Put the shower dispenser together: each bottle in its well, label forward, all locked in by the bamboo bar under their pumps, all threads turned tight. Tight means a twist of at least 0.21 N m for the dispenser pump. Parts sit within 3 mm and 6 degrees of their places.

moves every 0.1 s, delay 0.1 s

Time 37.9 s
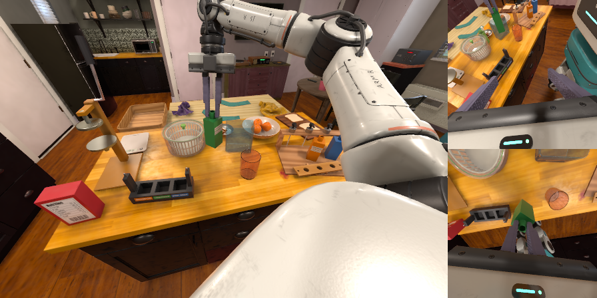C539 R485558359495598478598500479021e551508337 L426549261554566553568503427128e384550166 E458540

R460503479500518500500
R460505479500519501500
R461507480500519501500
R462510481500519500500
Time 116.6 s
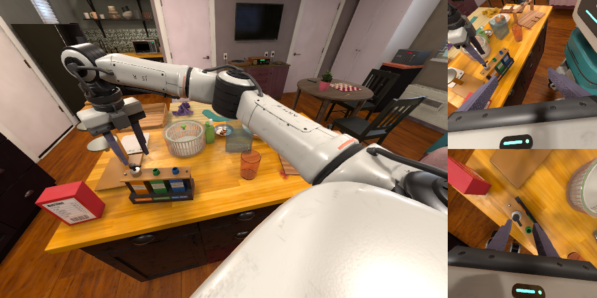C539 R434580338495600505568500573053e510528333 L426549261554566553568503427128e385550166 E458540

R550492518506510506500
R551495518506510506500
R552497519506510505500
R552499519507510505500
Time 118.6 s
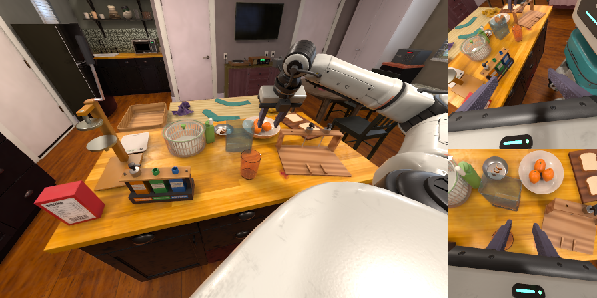C539 R547576380500591542600500500053e608537314 L426548261554566553568503427128e384550166 E458540

R552503519501509499500e514504481 Le500500501
R553504518500508499500e512502482
R552504519501508500500e509503483
R552505518501507500500
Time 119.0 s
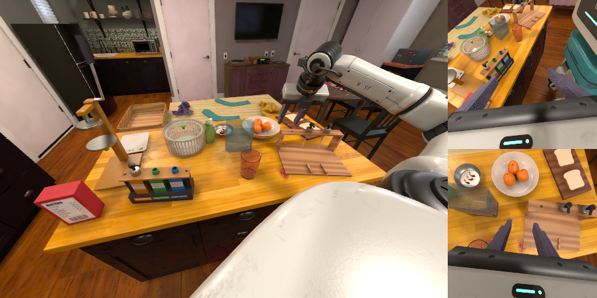C539 R570578389505591542599500488053e614539306 L426549261554566553568503427128e385550166 E458540

R552506518501506500500
R552507519501505499500
R550510519501505499500
R547515518501505499500e501502497
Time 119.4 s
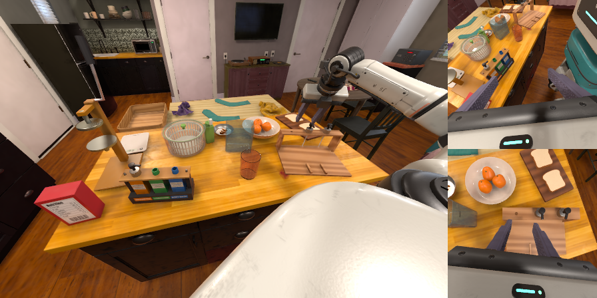C539 R593582397509590542598500480053e616539302 L426549261554566553568503427128e385550166 E458540

R537518516501504499500e500503499
R522517511
R509512506
R502506502
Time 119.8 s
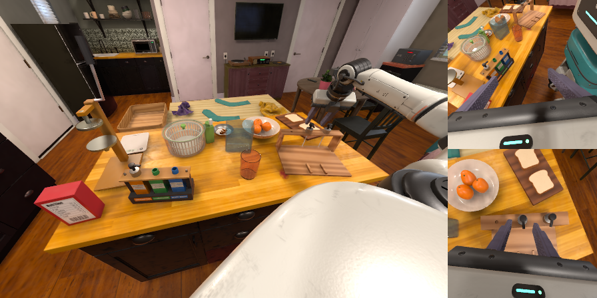C539 R604589402511590542597500476053e616539302 L426549261554566553568503427128e384550166 E458540

hold
hold
hold
R501506503500501500500
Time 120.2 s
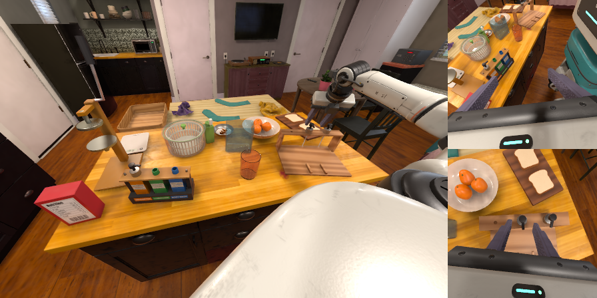C539 R604589402511590543597500476053e616539302 L426549261554566553568503427128e385550166 E458540

R501513507
R501518510
R501519511500500501500
R501518509
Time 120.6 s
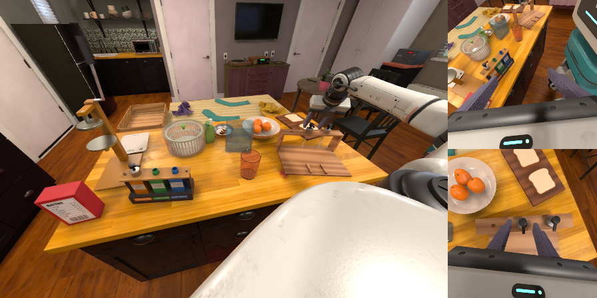C539 R604596406511590542597500475053e615539304 L426549261554566553568503427128e385550166 E458540

R501514506
R501507503
R501502501
hold
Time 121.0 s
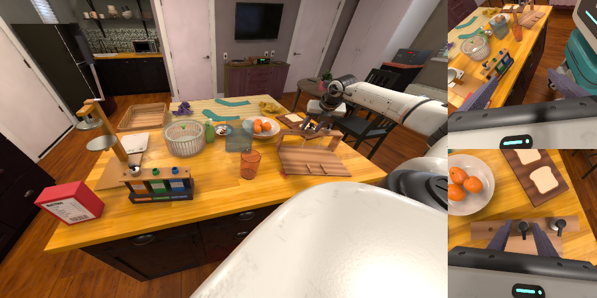C539 R605600408510590542597500475053e614539306 L426549261554566553568503427128e385550166 E458540

hold
R500500500500500500471
hold
hold
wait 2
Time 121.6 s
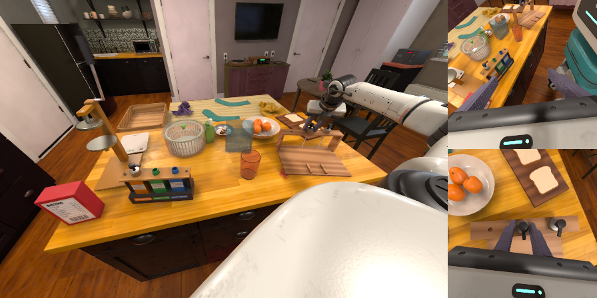C539 R605600408510590542597500475030e614539306 L426549261554566553568503427128e385550166 E458540

hold
R500499500
R500491500500500500493
R500481500500500500504
R500469500
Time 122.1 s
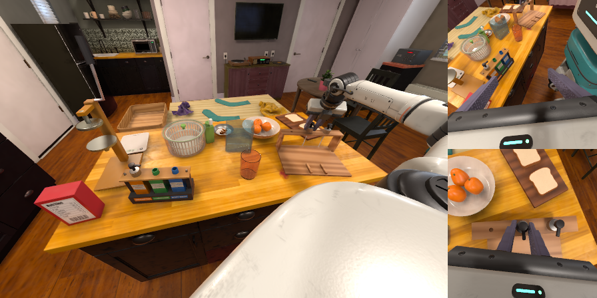C539 R605596408510590542597500475030e614539306 L426549261554566553568503427128e384550166 E458540

R500460500e497501504
R500455500e496501507
R498455500e494500509
R490460497500498499500
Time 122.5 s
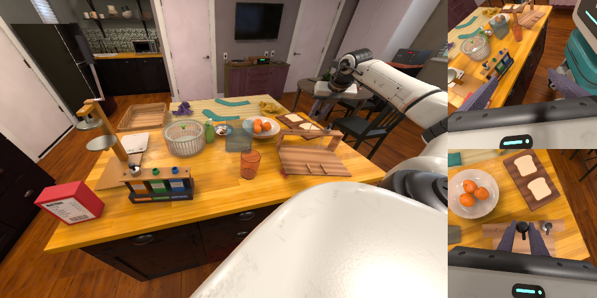C539 R604577408510590542597501476030e612538308 L426549261554566553568503427128e384550166 E458540

R481466492500495499500
R467473486500491500500
R455481481500488500500
R449487479500487500500
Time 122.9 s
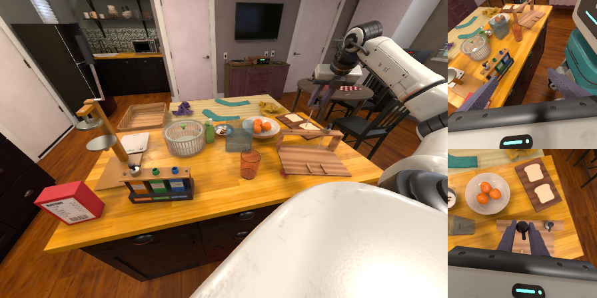C539 R591565402506590544599500488030e612538309 L426549261554566553568503427128e384550166 E458540

R447491478499486501500
R446493478499486501500
R446495478499486501500
R446496478499485500500e495500509
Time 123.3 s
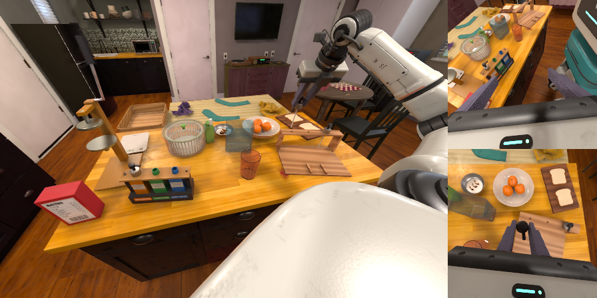C539 R568561392497590544600500508030e611537311 L426549261554566553568503427128e384550166 E458540

R446496478499484500500e493500511
R446496478500485501500e491498513
R446496477500485501500e489497514
R446497477499485501500
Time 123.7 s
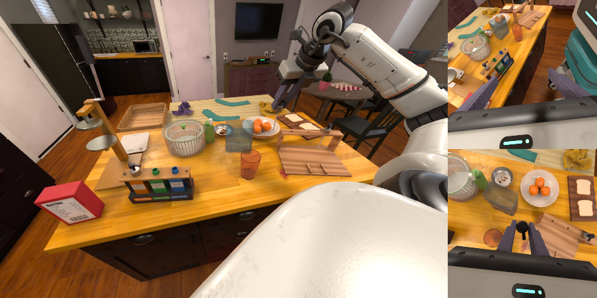C539 R545559382487590542595500531030e607537316 L426549261554566553568503427128e384550166 E458540

R447498477499485500500
R447498478500485500500
R447497478500485501500
R447497477499485501500
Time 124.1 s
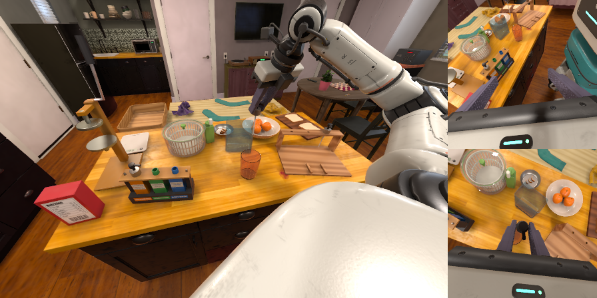C539 R522558372478590538586500551030e598534324 L426549261554566553568503427128e384550166 E458540

R447498477499486500500e473491520
R447498478500488500500
R447498478500489501500
R447500477500490501500
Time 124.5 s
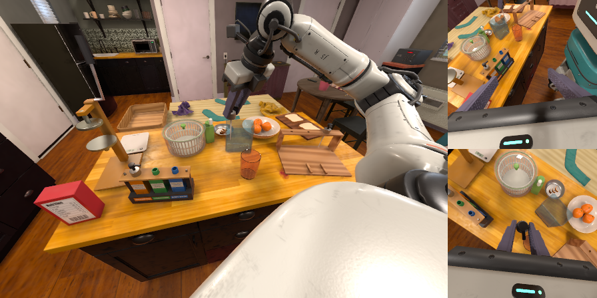C539 R499557362471590533575500566030e585530333 L426549261554566553568503427128e385550166 E458540

R447500478500492501500
R448499478500493500500
R448500478500495500500
R448501478500497501500e454491510
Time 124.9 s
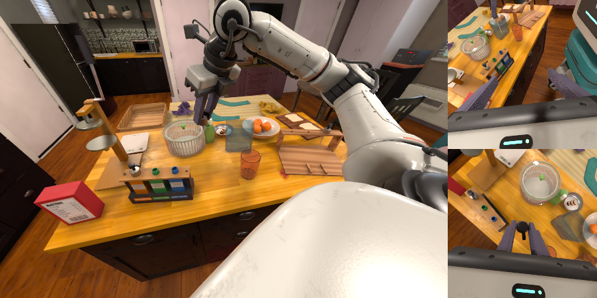C539 R476557352468590529568500574030e565527340 L426549261554566553568503427128e384550166 E458540

R448501479500498501500e453489506
R448502479
R449505479
R451510480
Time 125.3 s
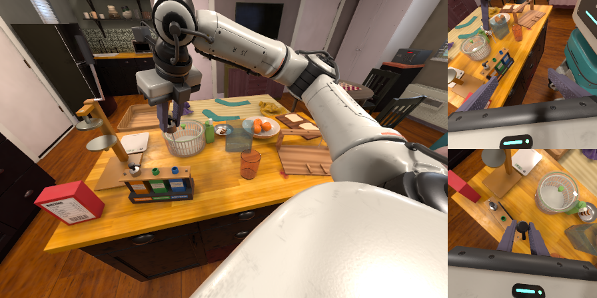C539 R453559343468590529566500575030e543523341 L426549261554566553568503427128e385550166 E458540

R456515482
R470517487
R485516494
R495510499
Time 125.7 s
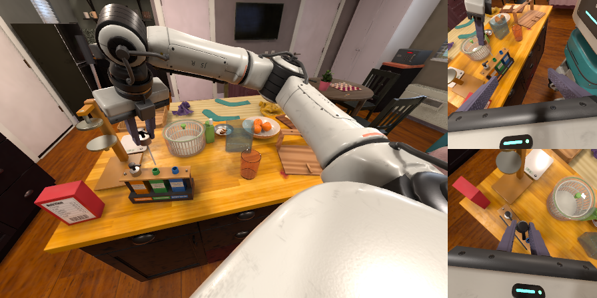C539 R440566337468590529567500575030e531525340 L426549261554566553568503427128e385550166 E458540

hold
hold
hold
R500504498
R500511497
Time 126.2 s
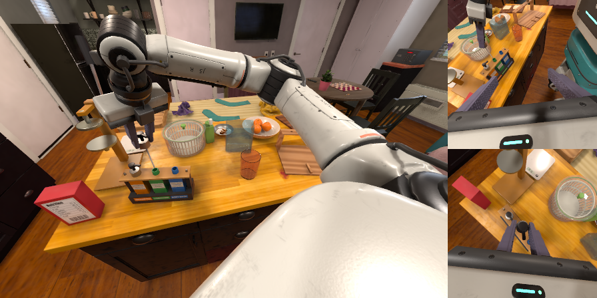C539 R439567337467590529566500575030e530526340 L426549261554566553568503427128e385550166 E458540

R500522498
R500532500
R500536500
R500535500
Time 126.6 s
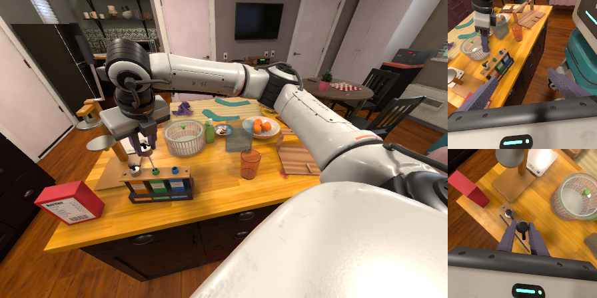C539 R439577336467590529566500575030e531532341 L426549261554566553568503427128e385550166 E458540

R500526500
R500518500
R501513499
R500512499
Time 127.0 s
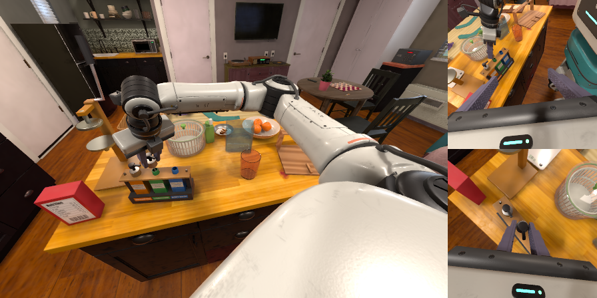C539 R439588336467590529566500575030e532536341 L426549261554566553568503427128e385550166 E458540

R500510500
R500511500
R500510500e501502501
R500508500e501500500
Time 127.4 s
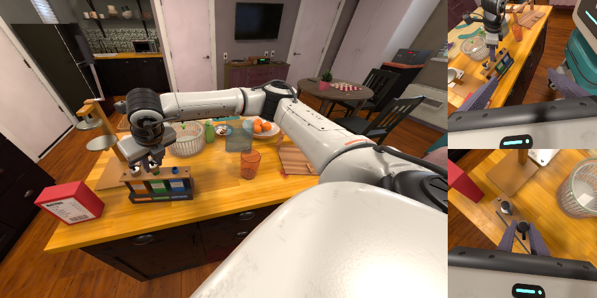C539 R439593336467590529566500575030e532538341 L426549261554566553568503427128e385550166 E458540

R500504501
hold
R500501500
hold
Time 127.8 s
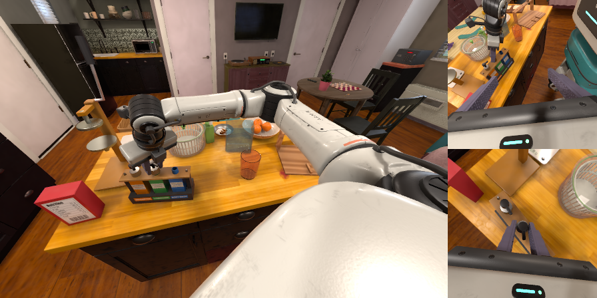C539 R439595336467590529566500575030e532538341 L426549261554566553568503427128e384550166 E458540

R500501500500500500515
hold
hold
hold
R500500500499500499500
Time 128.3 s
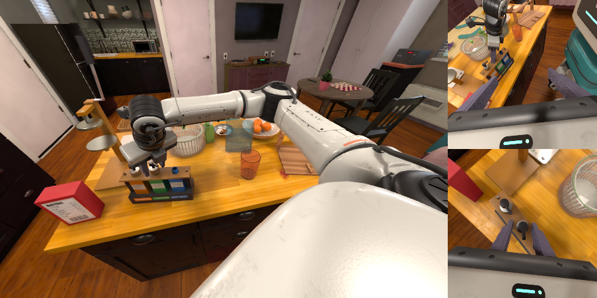C539 R439595336467590529566500575045e532538341 L426549261554566553568503427128e385550166 E458540

R500500500496500495500
R501500500493500491500
R501501500491500489500
R501501500490500489500
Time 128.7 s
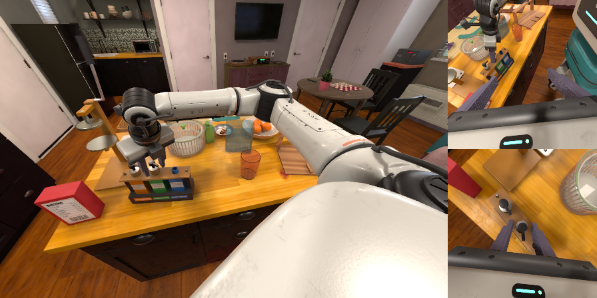C539 R440595336478595520566500575045e527537340 L426549261554566553568503427128e385550166 E458540

R501502499490500489500
R501502499490500489500
R501502499490500489500
R501500499491499490500
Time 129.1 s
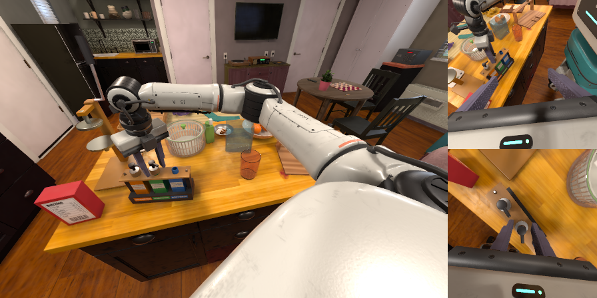C539 R440596336495600505566500575045e518536337 L426549261554566553568503427128e385550166 E458540

R500490499495492494500
R500479500499484498500
R500473500500481500500
R500474500500479500500
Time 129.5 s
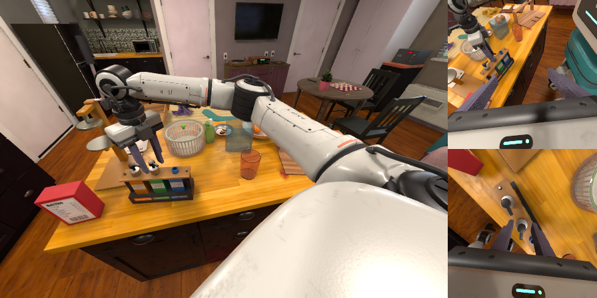C539 R440589336500600500551500586045e514533335 L426549261554566553568503427128e384550166 E458540

R500484501500472500500
R500495500500464500500
R500500500500457500500
R500500500500452500500
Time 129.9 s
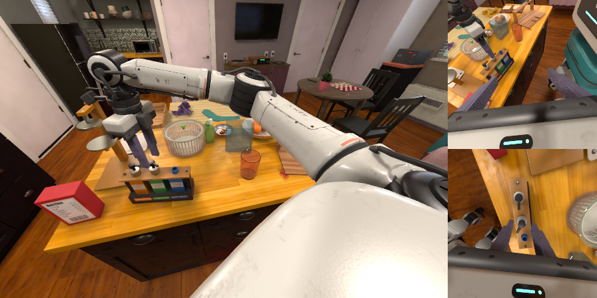C539 R440584336500600500501500600045e514531335 L426549261554566553568503427128e384550166 E458540

R500500500500450500500
R500500500500450500500
R500500500500450500500
R500500500500450500500
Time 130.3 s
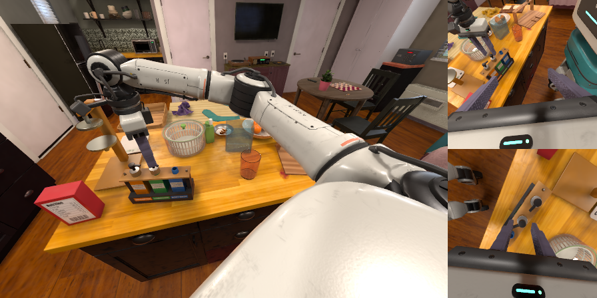C539 R440584336500600500433500574045e514531335 L426549261554566553568503427128e385550166 E458540

R500501500500450500500
R500501500500450500500
R500500500500450500500
R500500500500450500500
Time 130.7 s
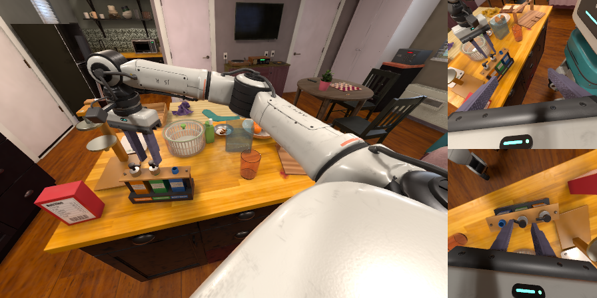C539 R440584336500600500400500508045e514531335 L426549261554566553568503427128e385550166 E458540

R500500501500450500500
R500500501500450500500
R500500500500450500500
R500500500500451500500
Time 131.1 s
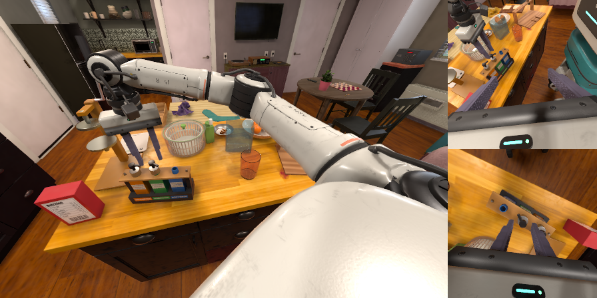C539 R440584336500600500422500438045e514531335 L426549261554566553568503427128e385550166 E458540

R500500500500454500500
R500502500500459500500
R500512500500468500500
R500522500500476500500
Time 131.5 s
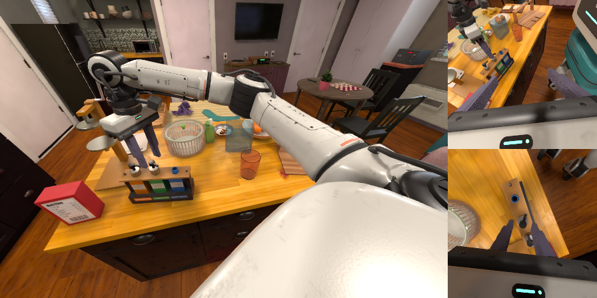C539 R440586336500600500471500404045e514532335 L426549261554566553568503427128e384550166 E458540

R501527500500480500500
R500523500500484500500
R500513500500491500500
hold
